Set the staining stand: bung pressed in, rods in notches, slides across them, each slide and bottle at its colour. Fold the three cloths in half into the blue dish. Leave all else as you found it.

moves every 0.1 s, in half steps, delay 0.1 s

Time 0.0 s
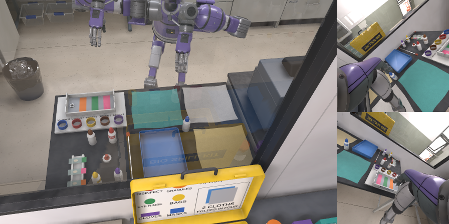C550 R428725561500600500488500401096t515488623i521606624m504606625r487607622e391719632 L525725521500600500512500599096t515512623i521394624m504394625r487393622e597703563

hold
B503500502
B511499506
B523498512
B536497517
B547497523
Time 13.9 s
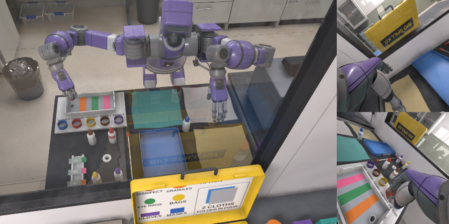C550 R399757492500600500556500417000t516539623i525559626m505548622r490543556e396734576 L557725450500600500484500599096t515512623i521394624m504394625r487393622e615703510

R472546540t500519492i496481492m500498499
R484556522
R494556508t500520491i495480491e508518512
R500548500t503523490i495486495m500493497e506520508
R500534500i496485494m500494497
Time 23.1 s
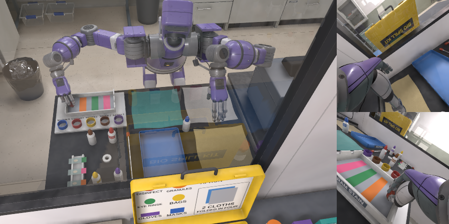C550 R392780501511599489535486408000t516542623i527559626m506546622r490543556e407745593 L557725450500600500484500599096t515512623i521394624m504394625r487393622e615703510

hold
hold
hold
hold
R502500498
R502498498
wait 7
R502496498
hold
hold
hold
hold
hold
hold
Rt502520491i494484494m500496497r500500501
R502498498t500506497i496492497m500506501r500498504
Rt499491501i498502499m500515503r500497507
Rt499485502i497506499r500499506
Rt499484502m501520505r500500506
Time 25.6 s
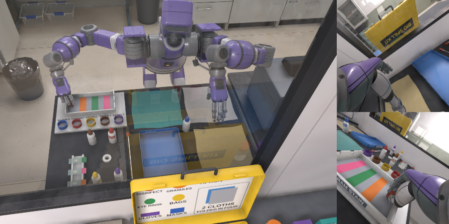C550 R392780501511599489536486408000t516541622i526562626m505548621r490541560e407745593 L557725450500600500484500599096t515512623i521394624m504394625r487393622e615703510

R504500498t499492501i498503499m501520504r500500504
Rm501516502
Rm500502500
Ri500499501m500495500
hold
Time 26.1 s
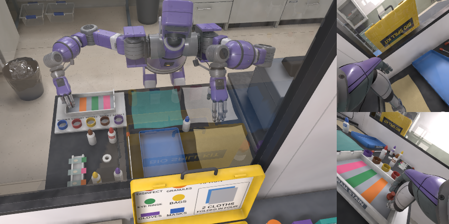C550 R393780501511599489536486408028t515527624i523567625m506573626r490541566e407745593 L557725450500600500484500599096t515512623i521394624m504394625r487393622e615703510

Ri500499500
hold
R500498500t500502500i500498500m500497500
R500488500t501505499i500497500m500497499r500500499
R500476500t500502500i500499500r500499500
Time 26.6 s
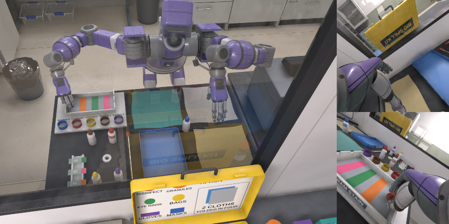C550 R393780501511599489536486408022t515528624i523565626m506565626r490541566e407745593 L557725450500600500484500599096t515512623i521394624m504394625r487393622e615703510

R502460498
R506452494
R512446480500504502500
R520444462502508504500e482474480
R528448446502510504500e476472468
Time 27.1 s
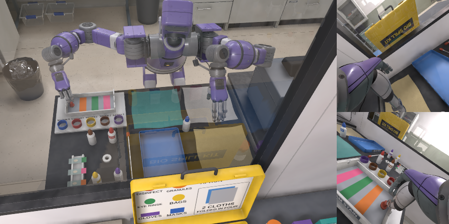C550 R394768498510599489534486407020t515529624i523565625m506564625r490540566e405740592 L557725450500600500484500599096t515512623i521394624m504394625r487393622e615703510

R530454436502510504500e472472458
R532460432502510506500
R532462430500510506500
R532468428500510506500
R528478426500508504500
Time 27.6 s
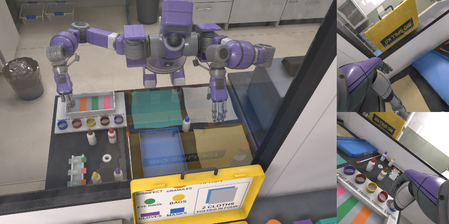C550 R402757481504599490526489404020t515529624i523565625m506564625r490540566e398732580 L557725450500600500484500599096t515512623i521394624m504394625r487393622e615703510

R526486420e476484426
R524494418498502500500e480492424
R524498416498502500500e484494418
R524498416498504500500e488492416
R522500418e492496416
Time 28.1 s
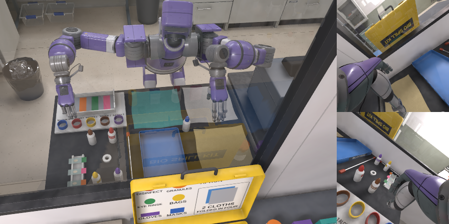C550 R409754460503600490523490403020t515529624i523565625m506564625r490540566e393728561 L557725450500600500484500599096t515512623i521394624m504394625r487393622e615703510

R522498416
R522500416500502500500
R524500418500504500500
R524498416
R522498418498502502500
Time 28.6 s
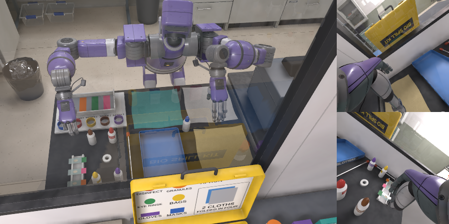C550 R415754439503600491520490403020t515529624i523565625m506564625r490540566e392727538 L557725450500600500484500599096t515512623i521394624m504394625r487393622e615703510

R522500416498502502500
R522500418498504502500
R522498418
R524498416e536496418
R522498416500502500500e542494422
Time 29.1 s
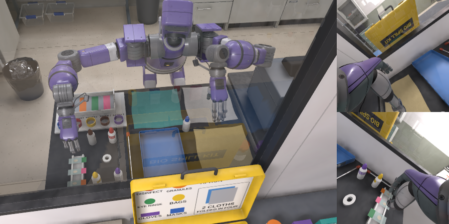C550 R421754417502599490518490402020t515529624i523565625m506564625r490540566e399728517 L557725450500600500484500599096t515512623i521394624m504394625r487393622e615703510

R522498418498504500500e546496422
R522500418e550494428
R522500418498502502500
R522504418498502502500
R520516422
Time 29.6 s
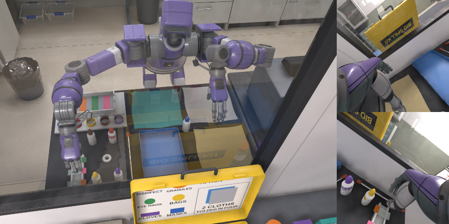C550 R427754395502600491516490402020t515529624i523565625m506564625r490540566e412726497 L557725450500600500484500599096t515512623i521394624m504394625r487393622e615703510

R516536432
R512550448
R506566468
R502576484
R498574494
